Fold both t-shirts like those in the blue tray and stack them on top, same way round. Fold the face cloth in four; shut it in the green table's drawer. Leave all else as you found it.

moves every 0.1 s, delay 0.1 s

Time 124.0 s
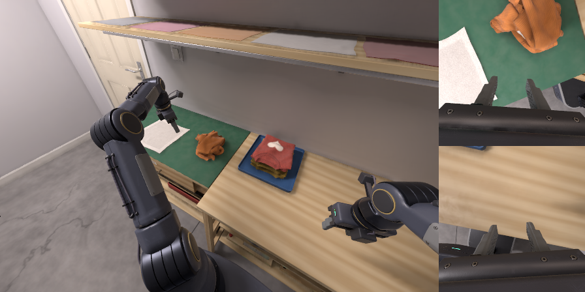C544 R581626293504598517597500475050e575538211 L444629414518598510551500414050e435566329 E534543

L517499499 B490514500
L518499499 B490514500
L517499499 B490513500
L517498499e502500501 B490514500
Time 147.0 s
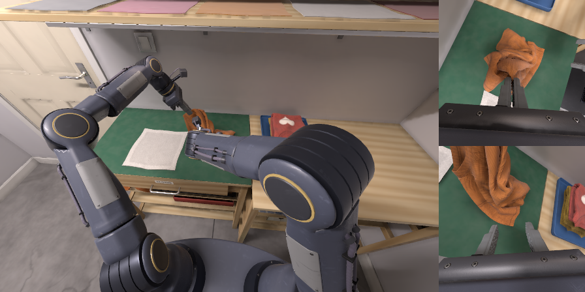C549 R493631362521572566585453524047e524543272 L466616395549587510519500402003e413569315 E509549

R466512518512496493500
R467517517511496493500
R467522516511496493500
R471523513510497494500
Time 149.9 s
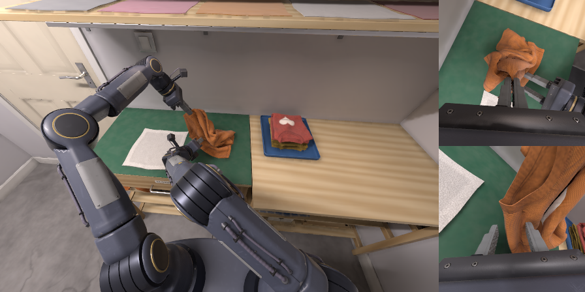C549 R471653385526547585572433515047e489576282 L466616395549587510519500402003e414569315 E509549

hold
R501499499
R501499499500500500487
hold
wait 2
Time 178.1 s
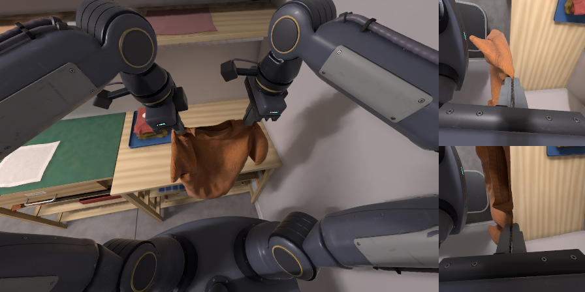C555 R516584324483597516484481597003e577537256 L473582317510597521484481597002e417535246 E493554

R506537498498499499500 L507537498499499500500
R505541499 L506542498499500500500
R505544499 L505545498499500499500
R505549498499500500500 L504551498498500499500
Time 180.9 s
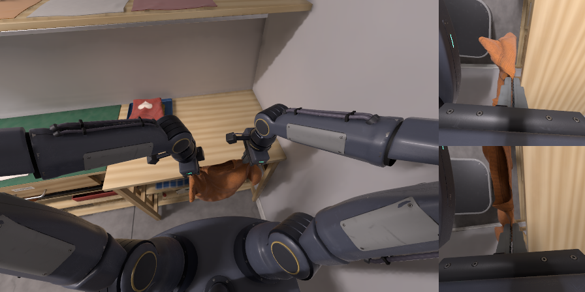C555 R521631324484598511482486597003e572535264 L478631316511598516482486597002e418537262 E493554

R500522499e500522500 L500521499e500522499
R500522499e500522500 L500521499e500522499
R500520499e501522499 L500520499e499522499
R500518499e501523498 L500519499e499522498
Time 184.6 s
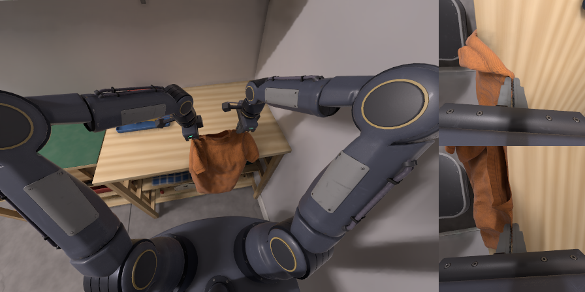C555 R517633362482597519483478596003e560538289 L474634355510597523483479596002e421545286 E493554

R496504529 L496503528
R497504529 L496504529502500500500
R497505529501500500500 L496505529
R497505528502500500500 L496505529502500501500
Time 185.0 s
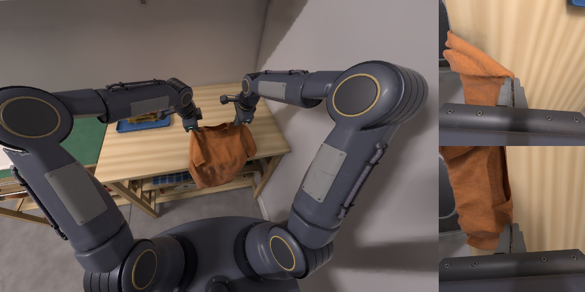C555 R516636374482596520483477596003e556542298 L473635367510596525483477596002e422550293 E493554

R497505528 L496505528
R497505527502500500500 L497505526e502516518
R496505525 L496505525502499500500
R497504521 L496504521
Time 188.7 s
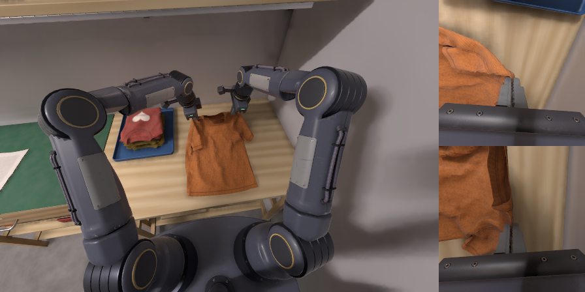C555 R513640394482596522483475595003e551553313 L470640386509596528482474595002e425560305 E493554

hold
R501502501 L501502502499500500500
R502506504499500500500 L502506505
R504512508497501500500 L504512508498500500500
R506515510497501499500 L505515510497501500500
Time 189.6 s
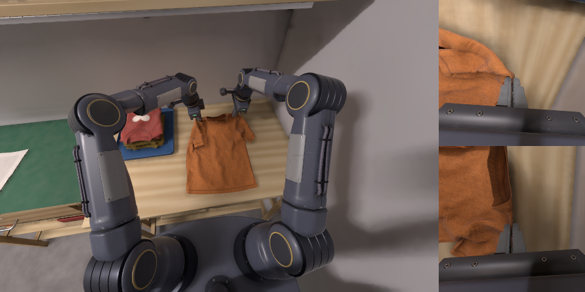C555 R516649400483597517484481597003e550560321 L473648393511597522484480597002e429569313 E493554

R506516511497501500500 L505516512497500500500
R505516511497501500500 L505516511497500499500
R504512508 L505512509498501499500
R503508505499500499500 L503508506498501500500
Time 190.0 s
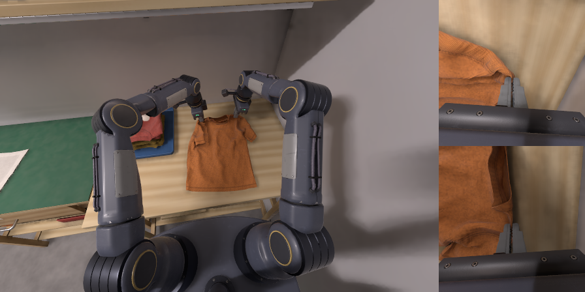C555 R518655405483598512485485598003e549568326 L475655398512598517485485598002e434577319 E493554

R502503502 L501503503
L500501500
hold
hold
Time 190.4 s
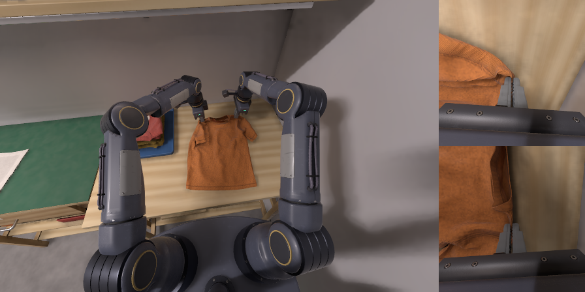C555 R519657406484598512485486598003e548570328 L476657399511598516485486598002e436581321 E493554

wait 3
R500502500499500500500 L499502500
R500504501 L499504501499500500500
R500505502498500500500 L499505503498500499500
R500505503 L499505503498500499500
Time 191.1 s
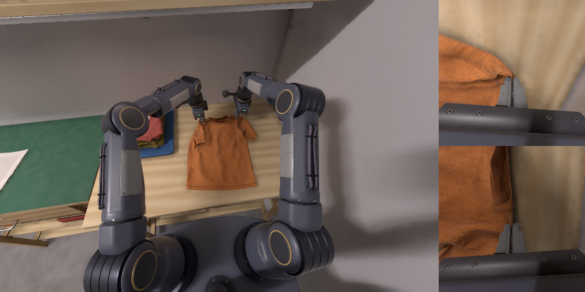C555 R519658406484598511485487598003e548572329 L476658400511598515485487598002e436582322 E493554

R500505503498500499500 L499505502498499500500
R500504502499500499513 L499505502499500500513
R500502502500500500500 L499502502500500500500
R500500503502500500518 L498501502501500500518
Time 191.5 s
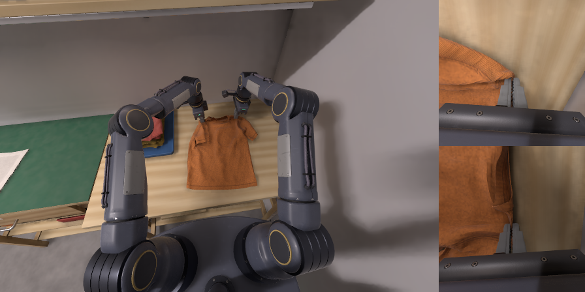C555 R519660408485598508485489598003e547575331 L476660401512598513485489598002e438585323 E493554

R499499505503500500500 L499499505503500501500
R498499507504500500510 L499499507505500501524
R498499508504500501500 L499498508505500501500
R499498508505500501505 L498498508505500501505
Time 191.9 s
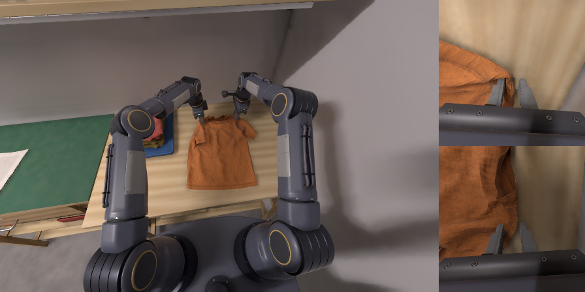C555 R519661410484598512485486598027e547576331 L475661403512598516485486598027e438586323 E493554

R499498508505500501500 L499498508505500501500
R499498508505500501506 L499499508504500500506
R498498509505500501500 L498498508504500500500
R499499508505500500505 L498499508505500501505
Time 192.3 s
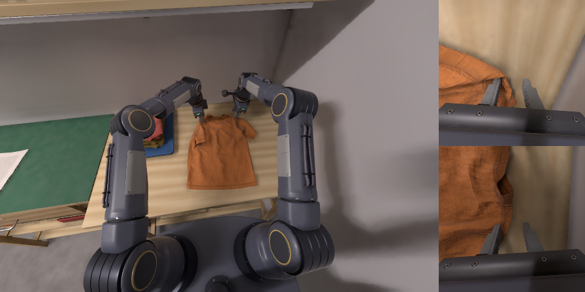C555 R518660414483597518485479597038e547576331 L475660407511597522485479597038e438586323 E493554

R499499508505500500500 L498498508505500501500
R499498507504500501500 L499498508505500501500
R498498507503500501500 L498498507504500500500
R499498504503500500500 L499498504503500500500
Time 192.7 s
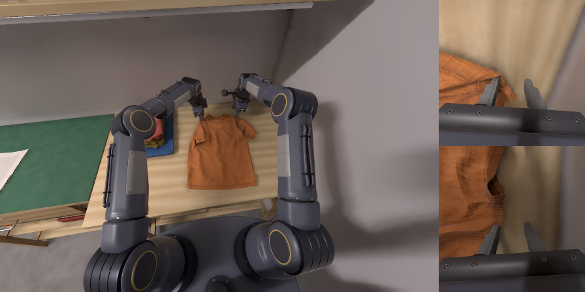C555 R518660418482595524485473595043e547577332 L474660411510595529486473595043e439586323 E493554

R501494501 L497494501
R504488499502500500503 L496488497502500500503e494495498
R507481498502500501500 L493481495502500500500e490489495
R509477498503500501500 L491478495503500501500e490486493
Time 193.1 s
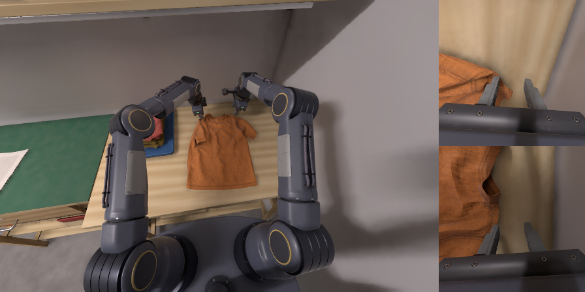C555 R518658419482595527485470594043e547575331 L473658412510594532486470594043e438584323 E493554

R510475498503500500500 L491475495503500501500
R510475498503500500500 L491475495503500501500
R509475498503500500500 L490475495503500500500
R509476497503500501500 L491477495503500500500
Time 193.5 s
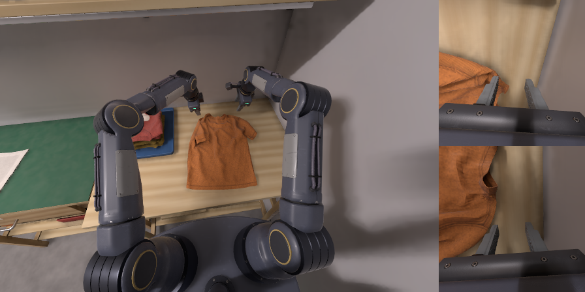C555 R522648419481593531486466593046e551569327 L470648411508593535486466593046e434577319 E493554

R507480498 L492480496
R506485498502500500500 L494484497502500500500
R503491499 L496491498
hold
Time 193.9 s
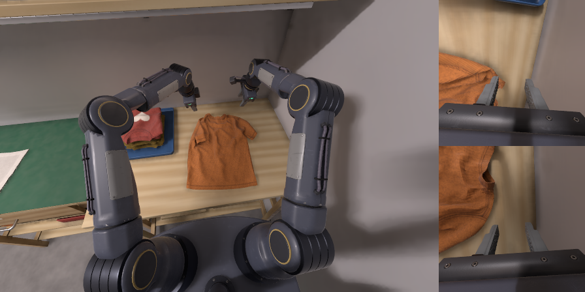C555 R525640418481592534486463592046e554565324 L466640409509592539486463592046e431572315 E493554

hold
hold
hold
R500499498500502501500 L501499497500501501500
R501500496499503501500 L502500496500503502500
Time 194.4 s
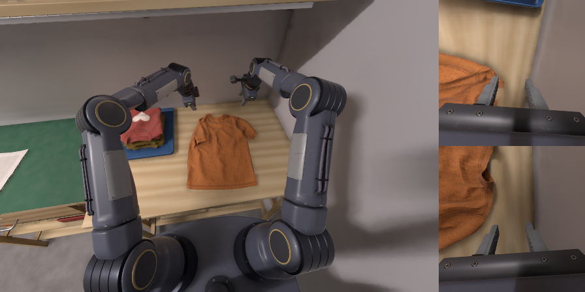C555 R525640418481592535486462592046e554564324 L466640409509592539486462592046e430571315 E493554

R502500494498505501500 L503500494500506502500
R503500492498506501500 L503500492500508502500
R504501491498508502500 L503501490500510503500
R505501490497510502500 L505501489500512504500
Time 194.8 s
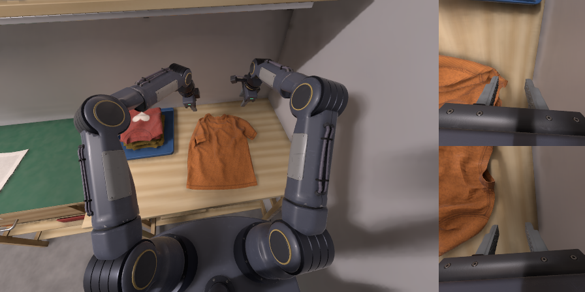C555 R526640416481592534492464593046e554563323 L467640407509592538494462592046e430570314 E493554

R505502489496511503500 L506501488500514505500
R505502487496512503500 L506501487500516505500
R507502486496513503500 L506502486500516505500
R506502486496513503497 L507502486500516505497
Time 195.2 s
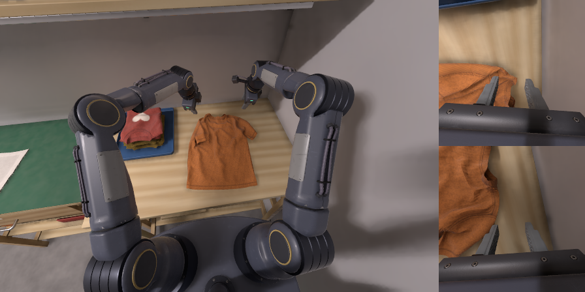C555 R528641412483593532508469595046e554560320 L469641403510593536514462592046e428569313 E493554

R506502487496513503500 L507501486500516505500e494501499
R506501487496513503500 L506501486500516505500
R506502487496513503500 L505502486500516505500
R506502486496513503500 L506502485500516505500
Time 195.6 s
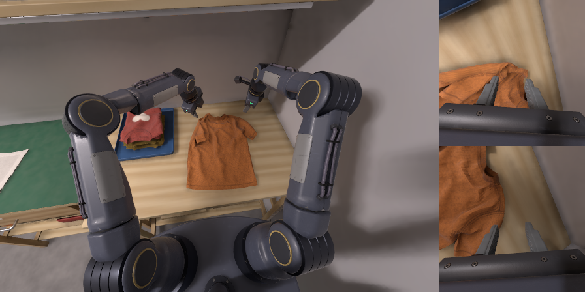C555 R531642407485594530527475593043e554557318 L472642398511593534538464586046e426568312 E493554

R506502487496512503500 L507501485499516505500
R506502486495513503500 L507501486499516505500
R505502486495513503500 L506502487500516505500
R505501486496513503500 L506502486500516505500
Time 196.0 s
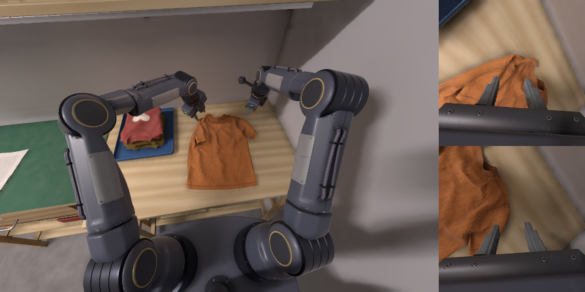C555 R534643402486595527545482588043e554555315 L475642392512594531559468574043e425567311 E493554

R506502487496513503500 L506501485500516505500
R506502487496513503500 L506501486500516505500
R506502487496513503500 L506502486500516505500
R506501487496512503500 L506502486500516505500
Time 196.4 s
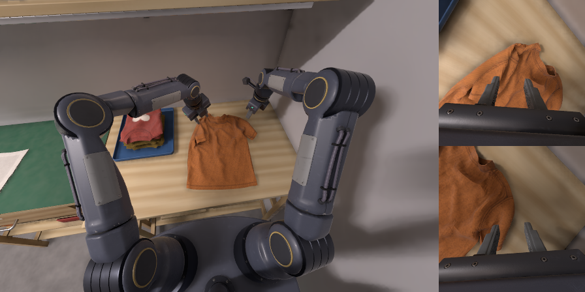C555 R536645397486596524561490578043e554553313 L477643387512595528576473559043e424566310 E493554

R505502486495512503500 L506502486500516505500e498502501
R506502486495513503500 L506502486500516505500e498503501
R505502486496513503500 L505502486500516506500e499502501
R506502487496513503497 L506501486500516505497
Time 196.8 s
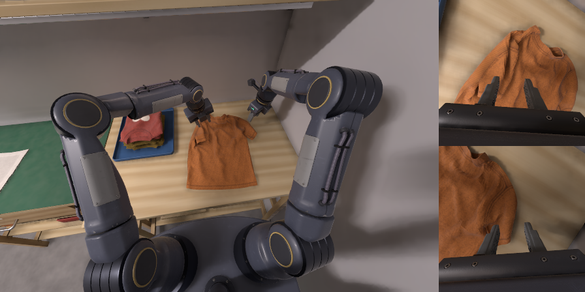C555 R538646392486597520575497566043e555551311 L480645381511596525590479539043e424566310 E493554

R505502487496512503500 L506501487500515505500
R505502489497510502500 L505502488500514504500
R504501490497509502500 L504501489500512504500
R503500492498508502500 L503500491500509503500
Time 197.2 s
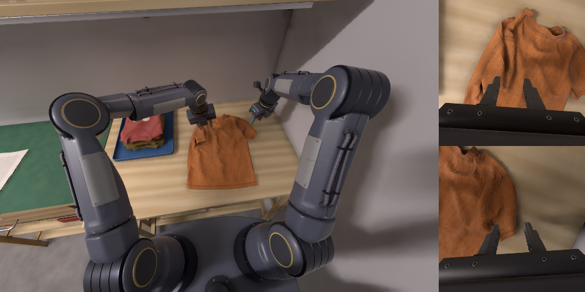C555 R541647387485597517585503553040e555550309 L482645376510597523597486519040e424566310 E493554

R502500494498506501500 L503500494500506502500
R501500495499503501500 L502500496500505501500
R500500497499502501500 L500500497500503501500
hold
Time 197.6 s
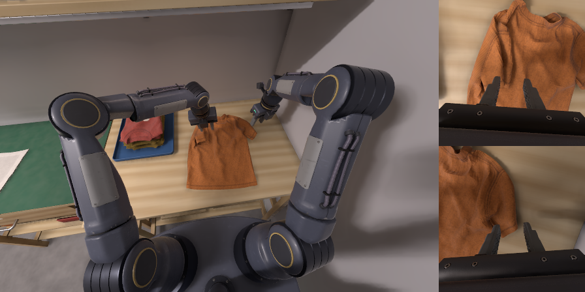C555 R542647385485598516589506545040e556549308 L483646374509597522599489510040e424565310 E493554

hold
hold
R500499499
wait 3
R500501499500499499500 L500501498
R500503499e493502503 L499503497499500501500
R499507500500499498500e492502505 L499506495499501503500
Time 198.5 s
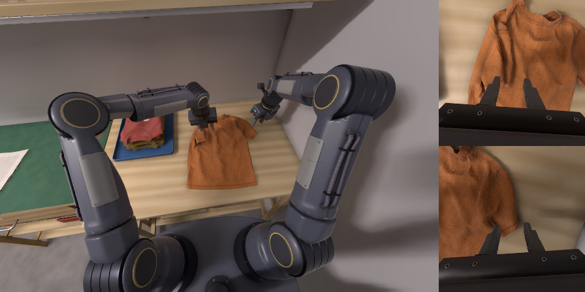C555 R542647384485598516589507544040e556549308 L484646374508597522599490508040e424565309 E493554

R499509499500500497497 L499508494499501503497
R500511499500500497500 L499510492498501504500
R500511499500499497500 L499511493498501504500
R500511499500499497500 L500510494499502504500
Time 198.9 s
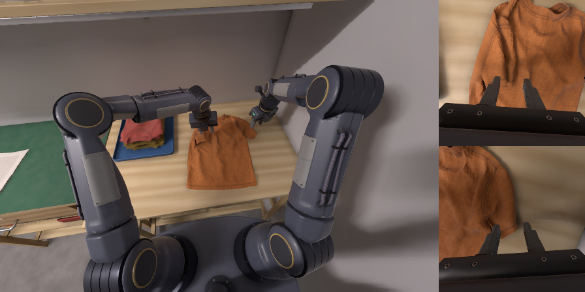C555 R542651385488598515589504545040e553550310 L483650372504598520600494507040e425566310 E493554

R500511499500499497500 L499511495499501503500
R500512499 L499511497499501503500
R500512499501500499500 L499511498
R500511499 L500511499
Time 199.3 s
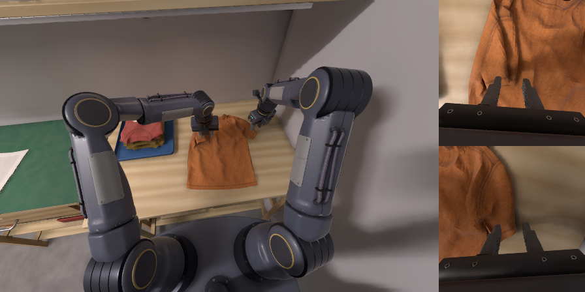C555 R542656385491598515589501546037e551552312 L483654370500598518600499505037e428567312 E493554

R500511499 L500511499
R499511499 L500511499
R499510499 L500511499500500500500e499509505
R500507499 L499508499
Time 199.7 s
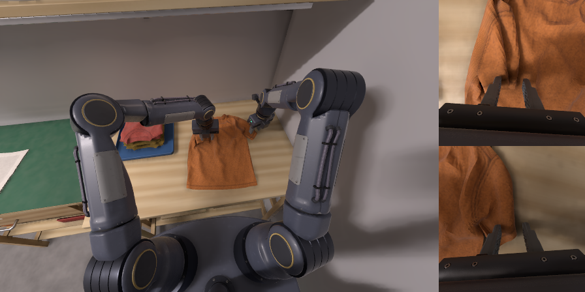C555 R542661385492598516589500546037e551554315 L483659370499598518600500505037e429569313 E493554

R500505499 L499505499
L500502499
L500501499
hold
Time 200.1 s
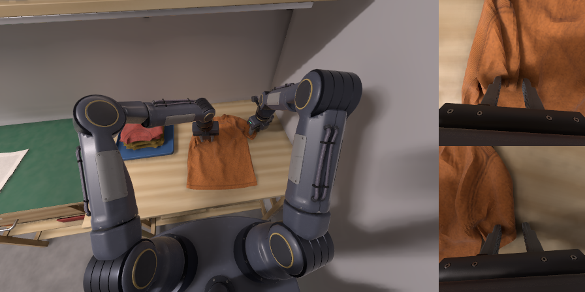C555 R542664385491598516589500546037e551555315 L483662370499598518600500505037e428571314 E493554

hold
R500501499
R500501499500500499495 L500500499500500500495
R499501498
R498501498500500500490 L501500499500500500490
R497501498 L502499499
